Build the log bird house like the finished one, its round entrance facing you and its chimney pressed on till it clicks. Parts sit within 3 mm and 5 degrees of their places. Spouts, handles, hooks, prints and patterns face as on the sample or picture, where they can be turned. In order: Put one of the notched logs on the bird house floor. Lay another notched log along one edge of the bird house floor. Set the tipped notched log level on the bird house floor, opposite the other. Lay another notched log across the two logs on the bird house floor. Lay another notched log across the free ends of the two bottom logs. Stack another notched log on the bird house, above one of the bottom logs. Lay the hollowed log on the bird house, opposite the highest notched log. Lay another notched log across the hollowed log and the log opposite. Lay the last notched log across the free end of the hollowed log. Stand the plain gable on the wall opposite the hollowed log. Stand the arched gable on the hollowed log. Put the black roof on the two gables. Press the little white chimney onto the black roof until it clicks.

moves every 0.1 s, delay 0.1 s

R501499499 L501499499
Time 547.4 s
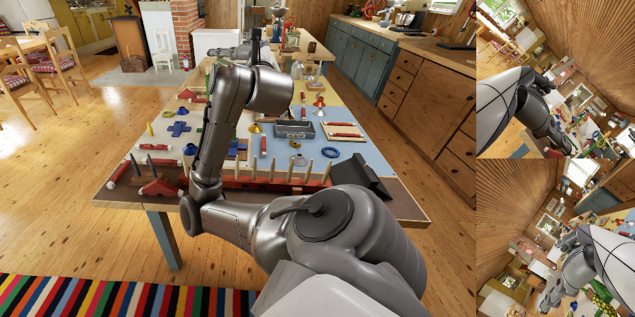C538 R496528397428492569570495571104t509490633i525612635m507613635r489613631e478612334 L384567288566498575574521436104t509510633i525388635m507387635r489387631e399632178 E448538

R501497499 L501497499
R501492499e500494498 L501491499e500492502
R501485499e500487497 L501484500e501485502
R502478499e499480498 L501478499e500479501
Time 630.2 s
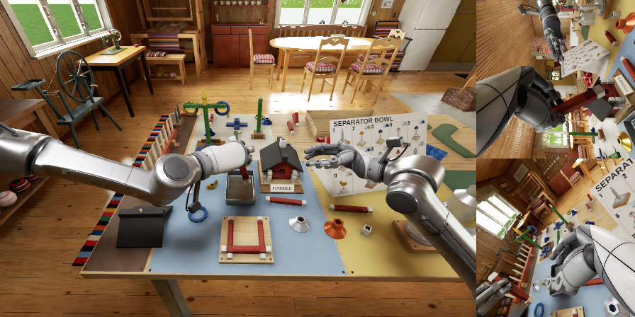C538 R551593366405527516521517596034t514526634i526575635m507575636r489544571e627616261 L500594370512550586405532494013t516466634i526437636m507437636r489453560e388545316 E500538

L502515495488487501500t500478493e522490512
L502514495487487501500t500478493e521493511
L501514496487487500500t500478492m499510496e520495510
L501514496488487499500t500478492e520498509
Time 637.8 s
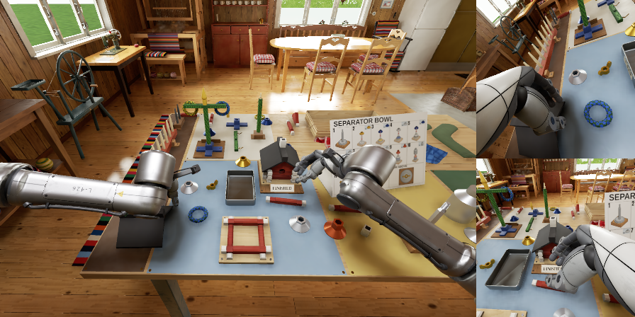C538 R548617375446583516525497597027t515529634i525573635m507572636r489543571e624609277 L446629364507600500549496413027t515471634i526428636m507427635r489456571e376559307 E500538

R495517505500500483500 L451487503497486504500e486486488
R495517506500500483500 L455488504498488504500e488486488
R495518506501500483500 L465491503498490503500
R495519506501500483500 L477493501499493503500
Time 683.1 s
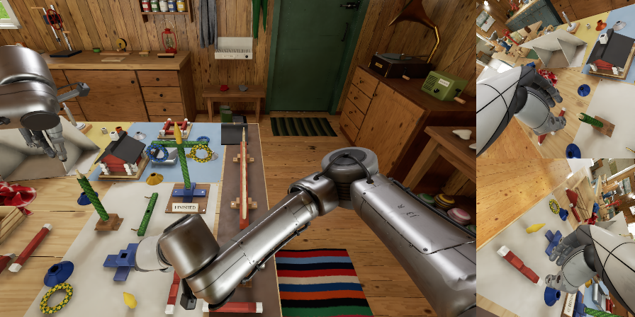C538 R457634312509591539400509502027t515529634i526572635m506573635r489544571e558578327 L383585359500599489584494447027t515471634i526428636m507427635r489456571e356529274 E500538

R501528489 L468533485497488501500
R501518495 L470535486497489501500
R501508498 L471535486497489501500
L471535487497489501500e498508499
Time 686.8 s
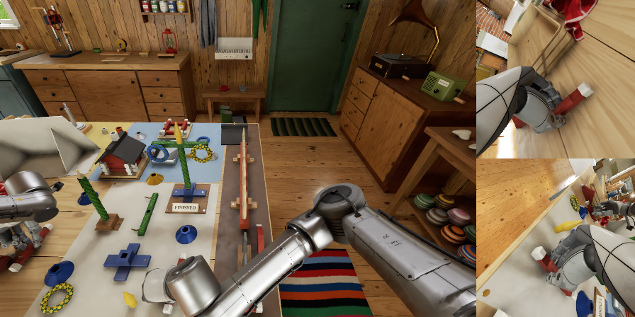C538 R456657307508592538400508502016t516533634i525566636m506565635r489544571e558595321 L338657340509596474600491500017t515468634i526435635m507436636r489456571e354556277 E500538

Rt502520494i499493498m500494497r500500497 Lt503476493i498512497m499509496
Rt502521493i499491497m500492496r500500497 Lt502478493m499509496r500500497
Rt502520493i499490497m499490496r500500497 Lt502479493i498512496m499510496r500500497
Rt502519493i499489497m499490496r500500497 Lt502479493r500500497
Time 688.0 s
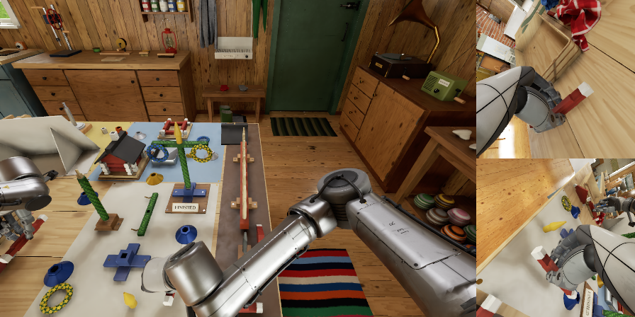C538 R459644309510592538401509505013t516536634i526566635m507565635r489545561e559587324 L340643341508596474600491497013t516465634i526436636m507436635r489455561e353550274 E500538

R530463519500512500500t501518494i498491497m499491496 L522452506500510500500t501480493i497511496m499509496
R533467521500513499500t501520493i498490497m499490496e526473506 L524454507499511500500t501479493
R534468522501513499500t501520493 L526454507499512500500t501479493
R534468522501513499500t501520493 L527454507499513500500t501479493
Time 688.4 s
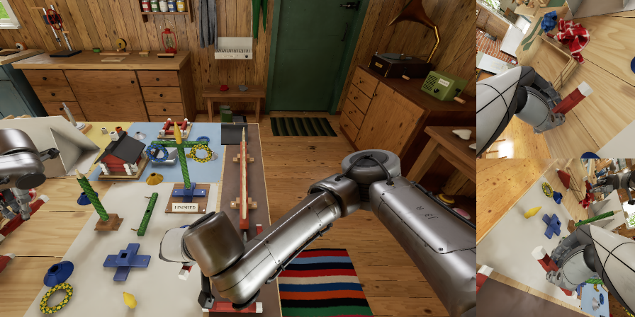C538 R472628317516592536403509522013t516536634i525566635m506565635r489546560e569577327 L349622343503596473598491481013t516465634i525437636m507436635r489453560e352540270 E500538

R534468521500513499500t501520493 L527455507500513500500t501479493
R534469521500513500500t501520493 L528456507500513500500t501479493
R533469521501513500500t501519493 L529456507499513500500t501479493
R534468522501513499500t501519493 L529456508499514499500t501479493
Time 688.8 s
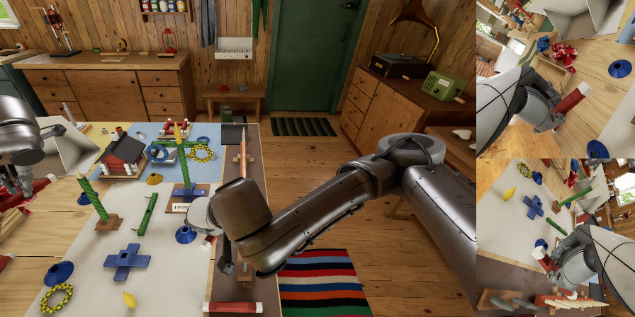C538 R487615327523592532409508540013t516536634i525566635m506565635r489546560e582566327 L361602347497596473592492461013t516465634i525436636m507436635r489453560e352534268 E500538

R534468522500513499500t501520493e526469494 L531458508500515499500t501479493e506487507
R534468521500513499500t501519493e525470493 L533462509500515500500t501479493
R534468521500513499500t501516495i499492497m500492496e526473491 L535468509500516500500t500485495i499508497m499506497
R534469522501513500500t501518494i499490497m500491496e524474488 L536475509500517500500t500485495
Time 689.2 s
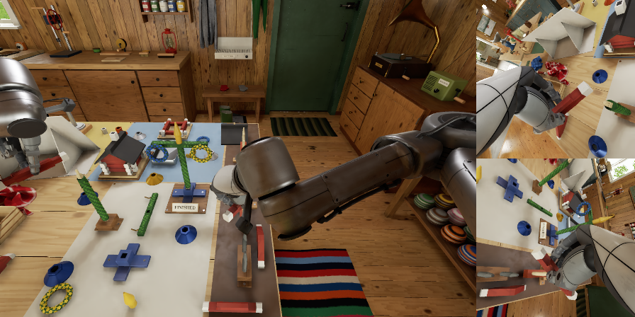C538 R502601336529592527419509557013t516536634i525566635m506565635r489546560e594554324 L374585351491596474581492441013t516465634i525436636m507436635r489453560e354528270 E500538

R533469521501513500500t501516495i499492497m500492496 L536480509500517500500t500484495i499509497
R533468521500513499500t500513496i499493498m499493497 L536483509499517500500t500485496
R534468521500513499500t500513496 L536482510500517499500t500485496
R534469521501513500500t501516495m499492497 L536483509500518499500t500485496
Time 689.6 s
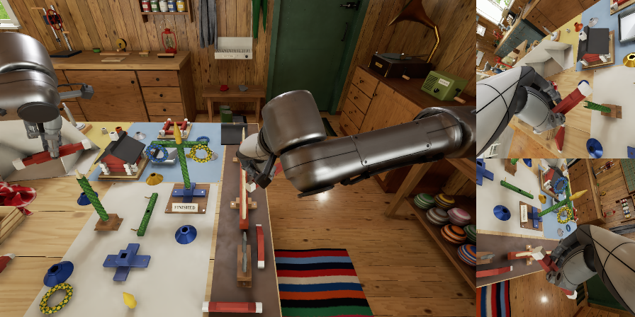C538 R517587346534592521432509572013t516536634i526566635m507565635r489546560e605542318 L389577356484596477562491422013t516466634i526436635m506436635r489453560e357526275 E500538

R533469521501513500500t501518494i498491497m500491496 L536483509500518500500t500485495i499508497
R531471519500512499500t501516495i498492497m500492496 L536484509500517500500t500485495
R526476516500510499500t501518494i498491497m500491496 L536483509500517499500t499485495
R519482511501507499500t501520493i499490497m499490496 L535483509500517499500t499485496m500506498e512493516
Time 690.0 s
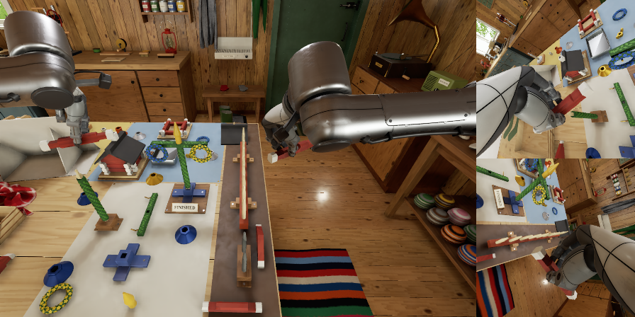C538 R531575355538592514446509584013t516536634i525566635m507565635r489546560e612534312 L405570360479596482539491408013t516466634i526437635m506436635r489453560e361524281 E500538

R511489506501504500500t501517494i499492497m499492496 L535483509500517500500t499485496
Rt500513496i499494498m500493497 L536482508501517500500t499484495
Rt500513496 L536483508501517499500t499485495
Rt500513496 L535484509500517499500t499485495
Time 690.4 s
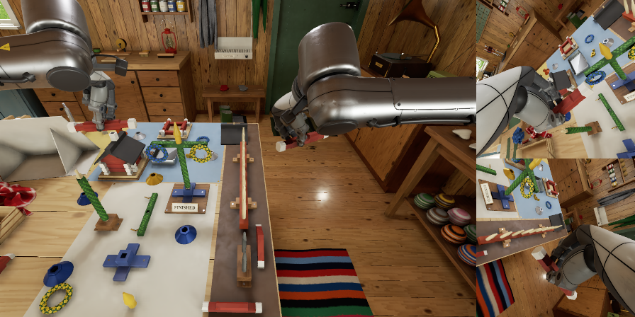C538 R534571357538592512451509587013t516536634i525566635m507565635r489546560e614531309 L420562365475596488514491401013t516466634i526437635m506436635r489453560e366521288 E500538

Rt500514496 L534484509500517500500t499483494i498509497m500507496
Rt500514496 L532484508500516500500t499485495i498508497m500506497
Rt500514496 L527486506500514500500t499485496i498508498e513494512
Rt500514496 L520490504501510499500t499485496
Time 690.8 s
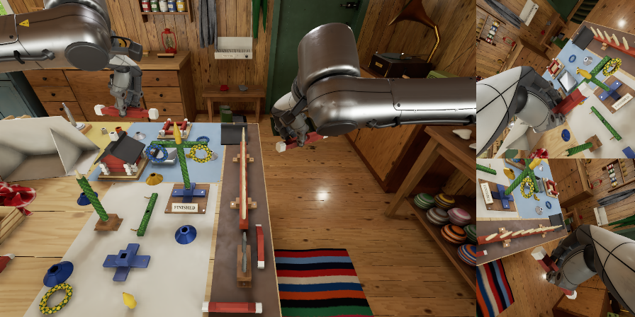C538 R534571357539591512451509587013t516536634i525566635m507565635r489546560e614531309 L434556369473596494489491401013t516466634i526437635m507436635r489453560e372520295 E500538

Rt501514496 L511494501501505499500t499485496
Rt501514496m499493497 L504497500t499485495
Rt501514496 Lt499485495
Rt501514496 L500499499500500500500t499485495
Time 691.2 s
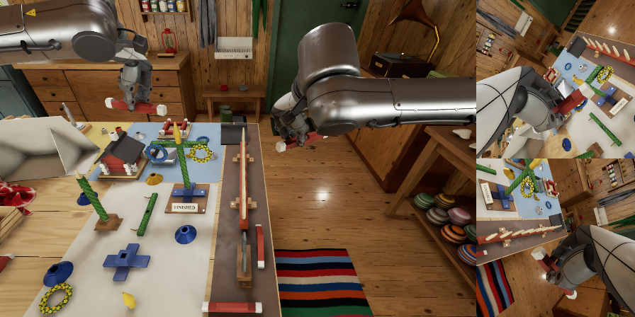C538 R534571357539591513451509587013t516536634i525566635m507565635r489546560e614531309 L439554371473596496482491402013t516466634i526437636m507436635r489453560e375518297 E500538

Rt501514496 Lt499485495
Rt501514496 L500499498t499485495 B500499501
Rt501514495 Lt499485495 B499496506
Rt501514495 Lt499485496 B497490513
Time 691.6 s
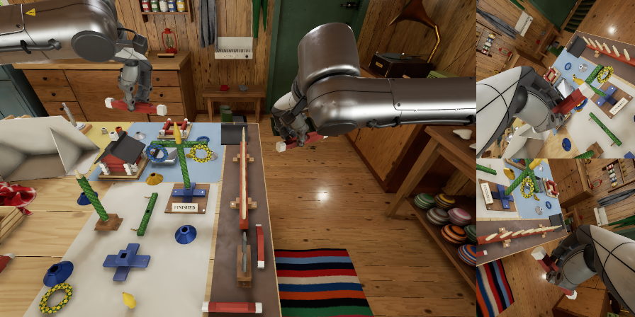C538 R534571357539591513451509587013t516536634i525566635m507565635r489546560e614531309 L438554370473596496482491402013t516466634i526437636m507436635r489453560e375518297 E500538

Rt501514496 Lt499485496i498508497 B495485520
Rt500514496 Lt499485496 B494480526
Rt500514496 Lt499485495 B493476533
Rt500514496 Lt499485495 B492471539
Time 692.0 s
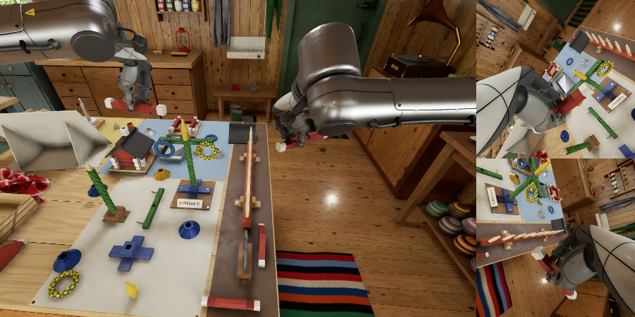C538 R535571357539591513451509587013t516536634i525566635m507565635r489546560e615531308 L439554370473596496482491402013t516466634i526437636m507436635r489453560e375518299 E500538

Rt500514496 Lt499485495 B492466545
Rt500514496 Lt499485495 B491462550
Rt500514496 Lt499485495 B489459556
Rt500514495 Lt499485495 B488455561
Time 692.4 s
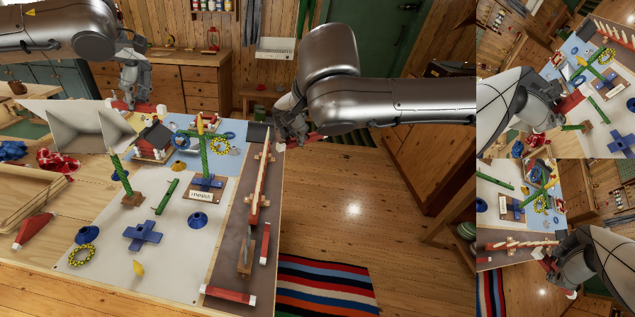C538 R534571357539591512451509587013t516536634i525566635m507565635r489546560e615531307 L438554370473596496482491402013t516466634i526437636m507436635r489453560e375518300 E500538

Rt500514495 Lt499485495m500505498 B488451565
Rt500514495 Lt499485495 B488448569
Rt500514496 Lt499485496 B487446572
Rt500514496 Lt498485496 B487443576
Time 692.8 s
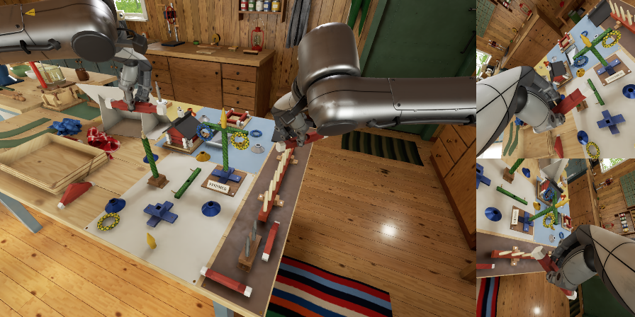C538 R534571357539591513451509587013t516536634i525566635m507565635r489546560e614531307 L438554371473596496482491402013t516465634i526437636m507436635r489453560e374518302 E500538

Rt500514496 Lt498485496 B487441579
Rt500514496 Lt498485495 B486440580
Rt500514496 Lt498485495 B486439581
Rt500514496 Lt498485495 B486438582
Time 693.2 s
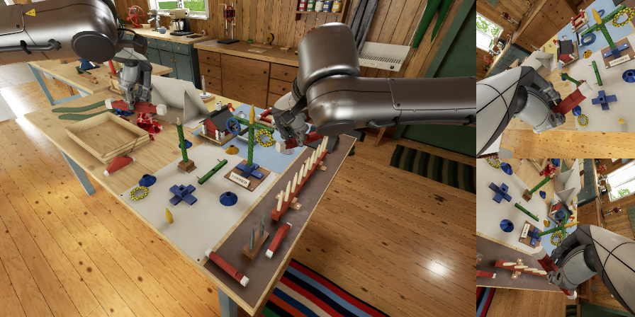C538 R534571357539591512451509587013t516536634i525566635m507565635r489546560e614531307 L438554371473596496482491402013t516465634i526437636m507436635r489453560e374518302 E500538

Rt500514496 Lt498485495 B486437584
Rt500514496 Lt498485495 B486438583
Rt500514496 Lt498485495 B486438582
Rt500514496 Lt498485496 B486439581
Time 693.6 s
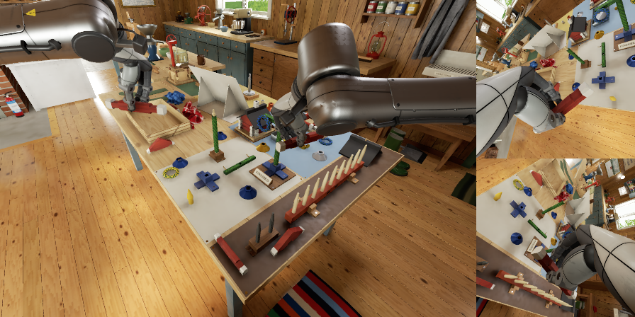C538 R534571357539591513451509587013t516536634i525566635m507565635r489546560e614531307 L438554371473596496482491402013t516465634i526437636m507436635r489453560e374518302 E500538

Rt500514496 Lt498485496 B486441579
Rt500514496 Lt498485495 B486443577
Rt500514495 Lt498485495 B487445574
Rt500514495 Lt498485495 B488447570
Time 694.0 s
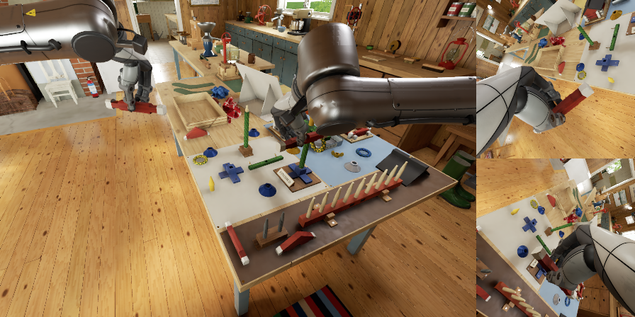C538 R534571357539591513451509587013t516536634i525566635m507565635r489546560e614531307 L438554371473596496482491402013t516465634i526437636m507436635r489453560e374518302 E500538

Rt500514495 Lt498485495 B488450566
Rt500514496 Lt498485495 B489454562
Rt500514496 Lt498485495 B489457558
Rt500514496 Lt498485495i499508497 B490461552
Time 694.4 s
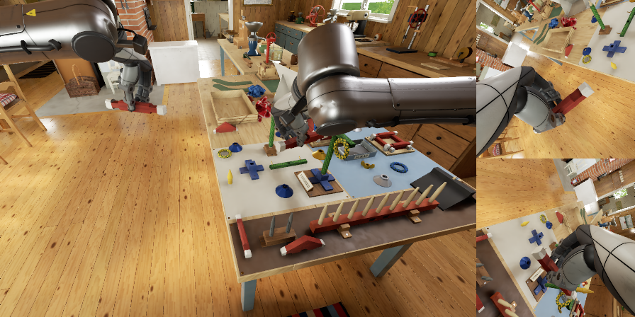C538 R534571357538591513451509587013t516536634i525566635m507565635r489546560e614531308 L438554371473596496482491402013t516465634i526437636m507436635r489453560e374518301 E500538

Rt500514496 Lt498485496 B491465546
Rt500514496 Lt498485496 B492470541
Rt500514496 Lt498485495m499506498 B493475535
Rt500514496 Lt498485495 B494479528
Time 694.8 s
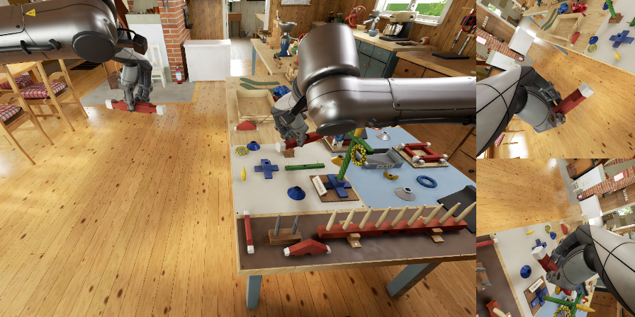C538 R534571357538591513451509587013t516536634i525566635m507565635r489546560e614531308 L438554371473596496482491402013t516466634i526437635m507436635r489453560e374518299 E500538

Rt500514496 Lt498485495 B495484521
Rt500514496 Lt498485496 B497489515
Rt500514496 Lt498485496 B499494508
Rt500514495i500494498 Lt498485496 B500497503
